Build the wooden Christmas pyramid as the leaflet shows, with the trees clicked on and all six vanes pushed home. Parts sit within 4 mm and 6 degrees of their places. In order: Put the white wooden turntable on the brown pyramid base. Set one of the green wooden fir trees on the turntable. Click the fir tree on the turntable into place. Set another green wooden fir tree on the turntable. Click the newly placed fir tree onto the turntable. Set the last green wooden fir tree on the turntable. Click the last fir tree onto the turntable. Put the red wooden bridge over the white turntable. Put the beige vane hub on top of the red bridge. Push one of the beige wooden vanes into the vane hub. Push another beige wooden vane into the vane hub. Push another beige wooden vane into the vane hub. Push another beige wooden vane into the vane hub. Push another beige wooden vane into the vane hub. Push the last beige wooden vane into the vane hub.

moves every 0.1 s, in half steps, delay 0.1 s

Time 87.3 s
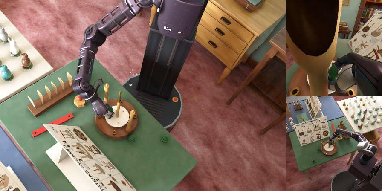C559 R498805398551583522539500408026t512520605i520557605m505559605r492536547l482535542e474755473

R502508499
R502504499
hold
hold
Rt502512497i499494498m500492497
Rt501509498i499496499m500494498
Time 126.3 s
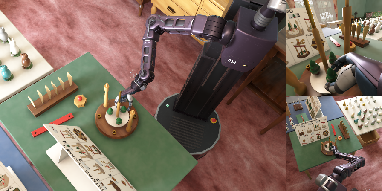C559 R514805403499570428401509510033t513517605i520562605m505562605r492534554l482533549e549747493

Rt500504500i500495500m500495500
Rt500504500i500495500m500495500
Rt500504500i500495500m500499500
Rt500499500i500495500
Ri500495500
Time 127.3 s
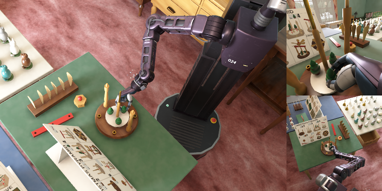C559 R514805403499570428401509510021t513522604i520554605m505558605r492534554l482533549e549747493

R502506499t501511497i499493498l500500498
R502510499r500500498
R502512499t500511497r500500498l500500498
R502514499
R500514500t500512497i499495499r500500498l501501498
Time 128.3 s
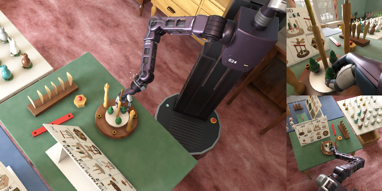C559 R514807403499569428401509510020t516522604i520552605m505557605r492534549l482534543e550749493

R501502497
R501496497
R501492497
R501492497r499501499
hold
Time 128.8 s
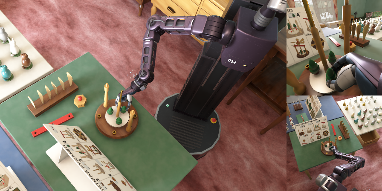C559 R514806403499570428401509510020t512522604i519552605m505558605r492535548l482535543e550748493

hold
hold
hold
R502500499t500509498i500496498m500494498
Rt500503500i500499500m500498500
Rt500499500i500501500m500501500
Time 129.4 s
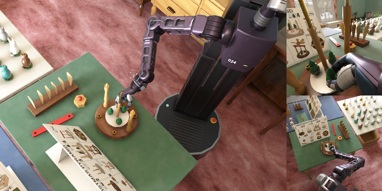C559 R514806403499570428401509510020t512522604i520553605m505558605r491536547l482535543e549748493

Rt500497500i500503500m500503500
Rt500495500i500505500m500505500
Rt500492500i500511500m500508500r500500503l500499503
Rt500495500i500509500m500504500r500499503
Rm500501500r500498506l501498505
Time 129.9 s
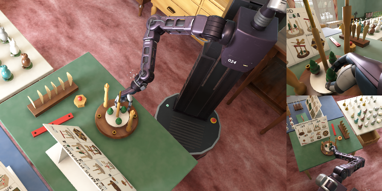C559 R514806403499570428401509510035t512516605i520561606m505565606r491535549l482535544e549748493

Rt501500500i500501500r500500503l500499502
Rr500500503
R503494501m500499500l500500501
R503470510r500499503
R507442515505498503500r500500502e479446519
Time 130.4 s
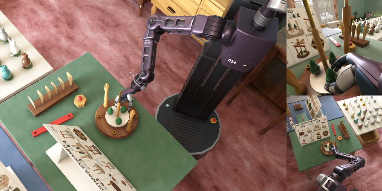C559 R514805404499570428401509510037t513515605i520564606m505564606r491534553l482533548e549747493

R520422498513492507500l500500501e459428502
R535416472523484512500t500499500r500500501l500500501e444424475
R546420452528478516500e438428450
R548422445531476518500i500501500m500501500l501500501e438426433
R545422448529476518500e445426431
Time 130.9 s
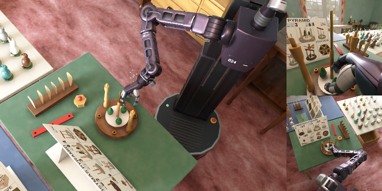C559 R521786400500580440400499500037t513514605i520564606m505564606r491534556l481533549e539732491

R538416453526472517500
R527410460519468515500
R514410471512464511500
R497410484504460507500
R480412498497460503500
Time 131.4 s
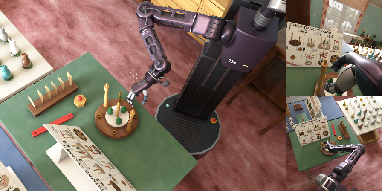C559 R528765390503589455404489473038t513514605i520565606m505565606r491534556l482533550e532720481

R469418508490460501500e539548557
R464424511485462500500t500499500i500501500m500501500e533536546
R464428511485462498500e525532528
R468434510487466498500e514520512
R481458506489478499500e507506508
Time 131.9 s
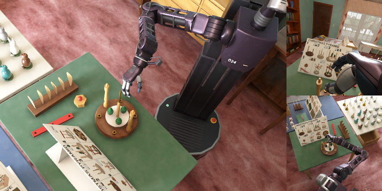C559 R520745393519585450419485444040t513513605i520566606m505566606r491534556l482533550e539729492

Re503502503
hold
R503500497
hold
hold
hold
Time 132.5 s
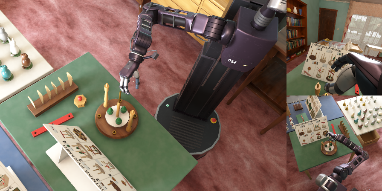C559 R518741393522583448423483439040t513513605i520566606m505566606r491534556l482533550e540730493

B501496500
B501490500
B502482500
B503474500
B504466500
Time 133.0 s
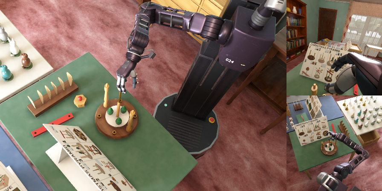C559 R514741394522583449423483439040t513513605i520566606m505566606r491534556l482533550e537730494

B505460500
B506455501
B506449501
B506446500
B507442500
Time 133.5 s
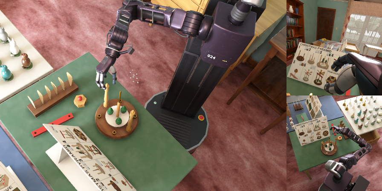C559 R492741397522583449423483439040t513513605i520566606m505566606r491534556l482533550e516730497

B508440500
B508439501
B507438500
B507440500
B507440500
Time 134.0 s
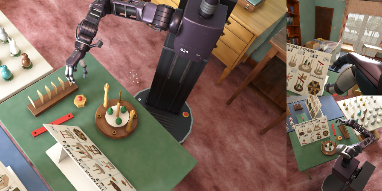C559 R461741403522583449423483439040t513513605i520566606m505566606r491534556l482533550e485730502

B507444501
B507448501
B506452500
B505457500
B504463500
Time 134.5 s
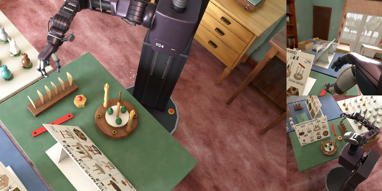C559 R434741407523583449423483439040t513513605i520566606m505566606r491534556l482533550e457730507

B504471500
B503479500
B502486500
B500494500
hold
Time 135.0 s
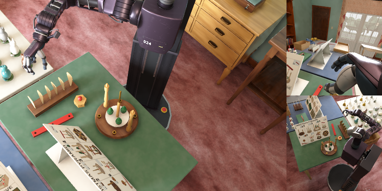C559 R422741409523583449423483439040t513513605i520566606m505566606r491534556l482533550e443730509

hold
hold
hold
R501522502499488504500
R506542505499474509500
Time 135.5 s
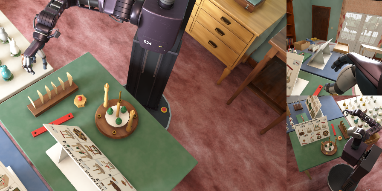C559 R422741409523583449423483438040t513513605i520566606m505566606r491534556l482533550e443730509

R509556508497466511500
R507558508495464512500
R507560504498464513500
R507558496500464515500
R507558488503464516500
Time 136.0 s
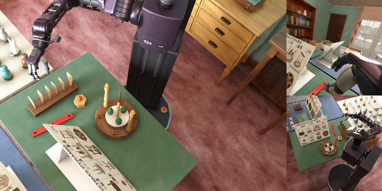C559 R424756411529584455447475419040t513513605i520566606m505566606r491534556l482533550e446733512

R507558481503464516500
R508558477505466515500
R509558474505466517500e477498459
R510556470508466519500e475496453
R509556468508466519500e475498447
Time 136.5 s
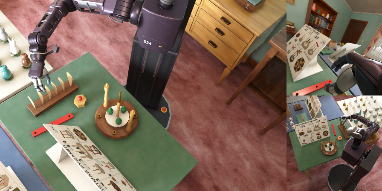C559 R425771406529590467477473407040t513513605i520566606m505566606r491534556l482533550e442733505

R508554464508466519500
R508554464508466519500
R508556464510466518500
R509556462510468518500
R511554459510468520500
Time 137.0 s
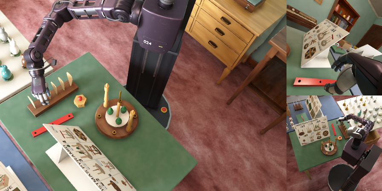C559 R426786398522596482510479403040t513513605i520566606m505566606r491534556l482533550e437736490

R511554459508468520500
R511554459508468519500
R511554459508468519500
R511554459510466520500
R509554462510468520500
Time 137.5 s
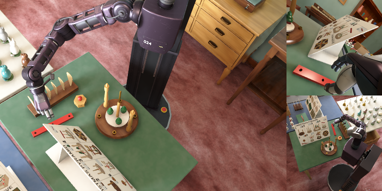C559 R428800388510599494540490409040t513513605i520566606m505566606r491534556l482533550e440746471

R509554468507474517500
R508550477506480513500
R507532488
hold
hold
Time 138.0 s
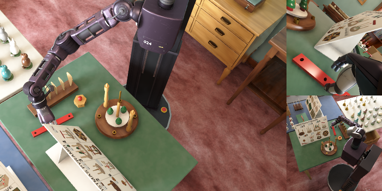C559 R429811382501600500556500417040t513513605i520566606m505566606r491534556l482533550e445751455

hold
hold
hold
R501498502
hold
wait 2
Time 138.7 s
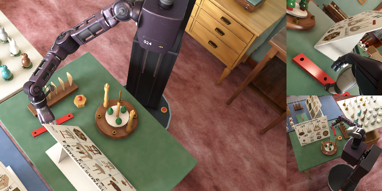C559 R429811382500600500556500417040t513513605i520566606m505566606r491534556l482533550e445751456

R502518499
R502538501
R504544501
R502536499
R502520499
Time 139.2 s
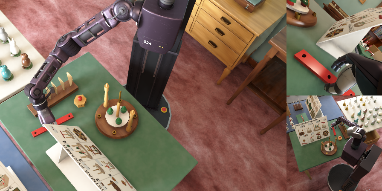C559 R429817382500600500556500417040t513513605i520566606m505566606r491534556l482533550e447753453

hold
hold
Rt500505500i500494500m500494500
hold
Rt500505500i500494500m500494500
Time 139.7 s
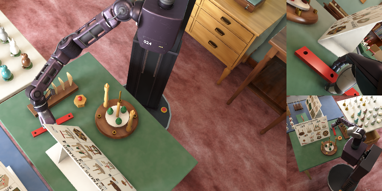C559 R429820382500600500556500417035t513515605i520563606m505563606r491534556l482533550e449754451

Rt500505500i500494500m500494500
Rt500504500i500494500m500494500
Rt500504500i500494500m500494500
Rt500504499i500497499m500498499
Rt501514497i499494498m500495498r500500498l500500499
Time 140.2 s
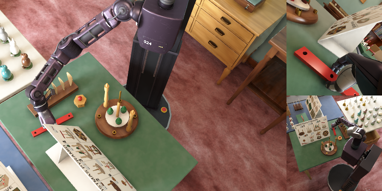C559 R429820382500600500556500417025t513518605i520556606m505556606r491534556l482533550e449754451

Rt502522493i499491497m500492496l500500498
Rt502524492i499489496m499490495r500500497
R502494501t502524492i499487496m499488495l501500498
R502470501t502523493r500500498l501500498
R502440501501502502500r500500498
R507412508499508504500r500500498l500500498
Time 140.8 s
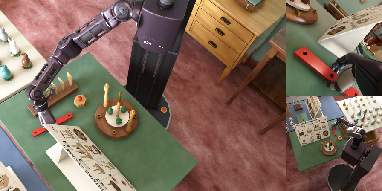C559 R429818382500600500556500417023t512521604i521556605m505556605r491534553l482533547e448753453

R515394514499516509500
R523388520500526513500m500489496r500500498l500500498
R528390523500530513500e459436571
R533392519499534511500
R540392515499534509500t503524492r500501498l500501499
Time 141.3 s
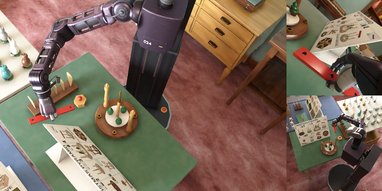C559 R432793386491600501541504409022t512521605i521555605m506556605r492534550l482533544e438743470

R547394504498536507500
R553398494499536502500
R557404482498536499500e494484473
R563408474496534495500e493482456
R568414469497532490500t504523492r500501499l500501499e495476441
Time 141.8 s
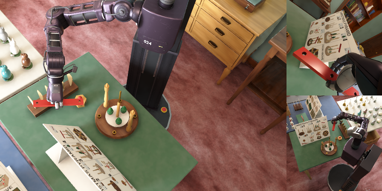C559 R443767386487599503512504401022t512521605i521555605m506556605r492534548l482534543e434732473

R571418466496532489500e495466430
R571424464496530489500e494444431
R565432466497528490500e491418438
R561434467495526491500e494400445
R560436469495526491500e501398448
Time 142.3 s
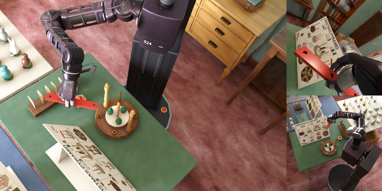C559 R460748378495600502485501401022t514521604i521556605m506556605r492535547l482535542e432721456

R544450478496520493500e505422461
hold
R506494498499502498500
hold
hold
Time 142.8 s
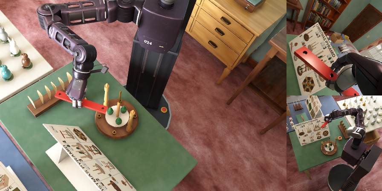C559 R469738373500600500472500404022t514521604i521556605m506556605r492535547l482535542e433706448

hold
hold
R504498501
hold
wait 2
B500503497
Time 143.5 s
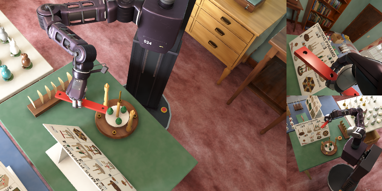C559 R469738373500600500472500404022t514521604i521556605m506556605r492535547l482535542e433706448

B498511491
B497522481
B496534471
B495544462
B494552454
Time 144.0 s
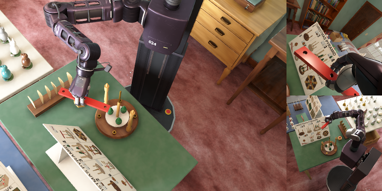C559 R472738377500600500466500406022t514521604i521556605m506556605r492535547l482535542e440706452

B494559448
R501500502 B494565443
B493570439
B493571438
B493570439
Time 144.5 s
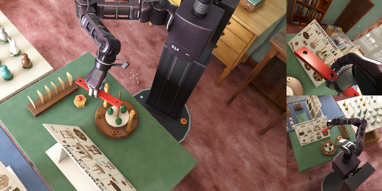C559 R486738386500600500448500414022t514521604i521556605m506556605r492535547l482535542e467706466

B494568440
B494565443
B494559449
B494550457
B495541464
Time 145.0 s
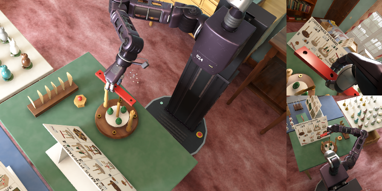C559 R502738393500600500433500426022t514521604i521556605m506556605r492535547l482535542e500706476

B497530473
B498520482
hold
hold
hold
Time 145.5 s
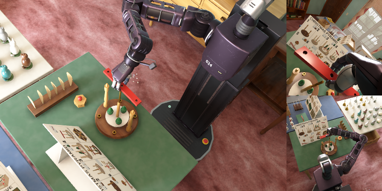C559 R507738394500600500427500431022t514521604i521556605m506556605r492535547l482535542e514706478

hold
hold
hold
R500476503503506506500
R496458510505510510500e506424503
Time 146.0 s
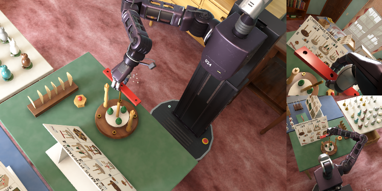C559 R507738395500600500427500431022t514521604i521556605m506556605r492535547l482535542e514706477

R503462506502504504500e507432507
R514488497498494496500e506468508
R514526494498492493500e502496510
R507554495498496496500e502498507
R504566498e500508503
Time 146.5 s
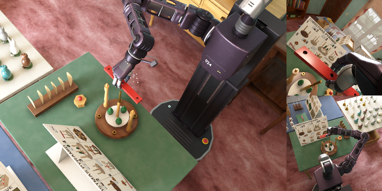C559 R508736395500600501427500431022t514521604i521556605m506556605r492535547l482535542e515695478

R503560500
R503538500
R503514500t501523492i497487496m499490496r500501499
hold
hold
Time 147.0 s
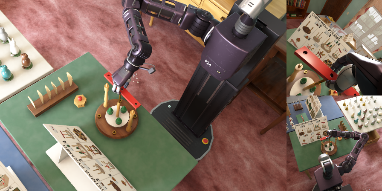C559 R508746395500600500427500431022t513521604i520556605m506556605r492536547l482535542e514698478

hold
hold
hold
R500498500
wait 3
R499502501497498500500
R497504503496498499500
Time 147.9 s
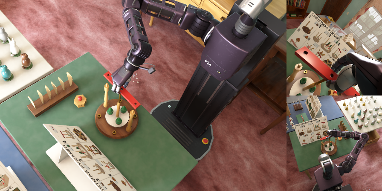C559 R508746395500600500427500431022t513521604i519556605m505556605r492536546l482535542e514698479

R497508503
R501508501
R503508500
R504508498
R503510500
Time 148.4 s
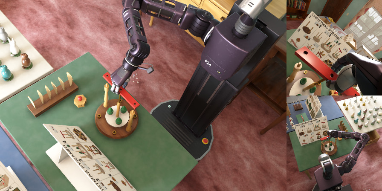C559 R507748396500600498428499431022t513521604i519556605m505556605r492536546l482535542e515699480

R503510500
hold
hold
hold
R503518497
R503538497
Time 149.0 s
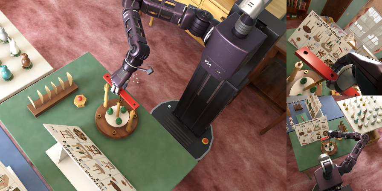C559 R507750396501600498428499431022t513521604i519556605m505556605r492536546l482535542e515700480

R501548499
R501544499
R503528500
hold
R503500500
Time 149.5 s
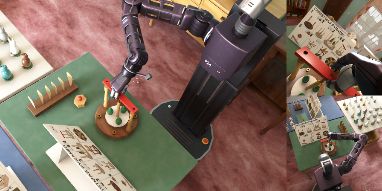C559 R507760395501600499428499431022t513521604i519556605m505556605r492536546l482535542e514704479

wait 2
R503500500
R503502500
R503504500
R501506499499500499500
R501506499
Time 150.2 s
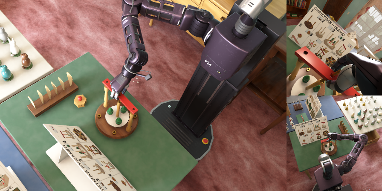C559 R507761396501600498428499431022t513521604i519556605m505556605r492536546l482535542e514705479

R503506500500500500500
R503504500
hold
hold
hold
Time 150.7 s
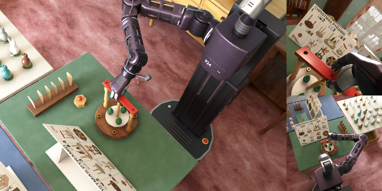C559 R507762396501600498428499431022t513521604i519556605m505556605r492536546l482535542e514705479

R503504500
R503508500
R503514500
R503516500
R503514500
R503510500t501518495i499490497m500492497
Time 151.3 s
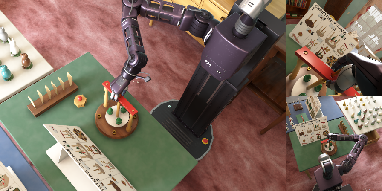C559 R507765396501600498428499431022t513521604i519556605m505556605r492536546l482535542e514706479

R503506500t500506499i500497499m500497499
Rt500499500i500501500m500501500
Rt500497500i500503500m500503500
Rt500495500i500505500m500505500
Rt500492500i500509500m500509500r500499503l500499503
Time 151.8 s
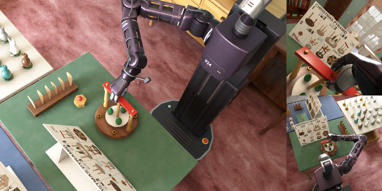C559 R507766396501600498428499431027t513519604i519558606m505558605r492536546l482535542e514707479

Rt500494500i500507500m500507500
Rt500497500i500504500m500504500r500498506l501498505
Rr500499503l500499502
Rt500501500l501498503
Rr500500502
